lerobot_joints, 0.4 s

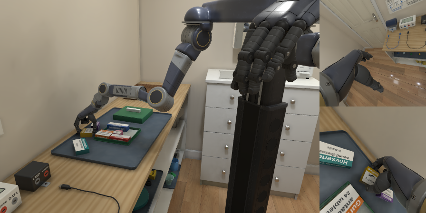R joints 3 37 62 66 -9 -56 -40, 519 -494 29, 1 0 -100, 91 -42 1, 53, tips 15 11 124, 24 79 126, 7 79 125, -10 40 66, -22 39 60. L joints 89 90 -45 107 92 -98 17, 383 390 460, 0 0 -100, -100 0 0, 96, tips 15 12 123, 21 -106 124, 4 -106 125, -13 -107 122, -28 -104 102. Torso joints 663. Base. Camera 701 631 542, -44 -83 -33, -88 47 0
{"right_j1.pos": 3.2, "right_j2.pos": 36.7, "right_j3.pos": 61.8, "right_j4.pos": 66.4, "right_j5.pos": -8.5, "right_j6.pos": -55.9, "right_j7.pos": -40.3, "right_grip.pos": 56, "right_thumb_x.pos": 15.2, "right_thumb_y.pos": 11.0, "right_thumb_z.pos": 124.4, "right_index_x.pos": 23.7, "right_index_y.pos": 79.4, "right_index_z.pos": 125.5, "right_middle_x.pos": 6.5, "right_middle_y.pos": 79.4, "right_middle_z.pos": 125.3, "right_ring_x.pos": -10.1, "right_ring_y.pos": 39.9, "right_ring_z.pos": 66.2, "right_little_x.pos": -21.8, "right_little_y.pos": 38.8, "right_little_z.pos": 59.8, "left_j1.pos": 89.2, "left_j2.pos": 89.5, "left_j3.pos": -44.7, "left_j4.pos": 106.5, "left_j5.pos": 91.6, "left_j6.pos": -98.3, "left_j7.pos": 17.0, "left_grip.pos": 100, "left_thumb_x.pos": 15.1, "left_thumb_y.pos": 12.0, "left_thumb_z.pos": 123.1, "left_index_x.pos": 21.1, "left_index_y.pos": -105.7, "left_index_z.pos": 124.2, "left_middle_x.pos": 4.0, "left_middle_y.pos": -106.2, "left_middle_z.pos": 125.3, "left_ring_x.pos": -12.5, "left_ring_y.pos": -106.9, "left_ring_z.pos": 121.5, "left_little_x.pos": -28.1, "left_little_y.pos": -104.4, "left_little_z.pos": 102.2, "t1.pos": 663.3, "forward.pos": 0.0, "left.pos": 0.0, "turn_left.pos": 0.0}

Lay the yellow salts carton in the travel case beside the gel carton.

{"right_j1.pos": 2.9, "right_j2.pos": 36.8, "right_j3.pos": 61.8, "right_j4.pos": 67.2, "right_j5.pos": -8.9, "right_j6.pos": -56.6, "right_j7.pos": -39.8, "right_grip.pos": 38, "right_thumb_x.pos": 15.2, "right_thumb_y.pos": 22.8, "right_thumb_z.pos": 123.5, "right_index_x.pos": 22.8, "right_index_y.pos": 74.8, "right_index_z.pos": 124.6, "right_middle_x.pos": 6.6, "right_middle_y.pos": 74.2, "right_middle_z.pos": 124.5, "right_ring_x.pos": -10.1, "right_ring_y.pos": 40.3, "right_ring_z.pos": 62.2, "right_little_x.pos": -20.6, "right_little_y.pos": 40.0, "right_little_z.pos": 56.3, "left_j1.pos": 89.1, "left_j2.pos": 89.5, "left_j3.pos": -44.7, "left_j4.pos": 106.5, "left_j5.pos": 91.6, "left_j6.pos": -98.3, "left_j7.pos": 17.0, "left_grip.pos": 100, "left_thumb_x.pos": 15.1, "left_thumb_y.pos": 12.0, "left_thumb_z.pos": 123.1, "left_index_x.pos": 21.1, "left_index_y.pos": -105.7, "left_index_z.pos": 124.2, "left_middle_x.pos": 4.0, "left_middle_y.pos": -106.2, "left_middle_z.pos": 125.3, "left_ring_x.pos": -12.5, "left_ring_y.pos": -106.9, "left_ring_z.pos": 121.5, "left_little_x.pos": -28.1, "left_little_y.pos": -104.4, "left_little_z.pos": 102.2, "t1.pos": 663.3, "forward.pos": 0.0, "left.pos": 0.0, "turn_left.pos": 0.0}
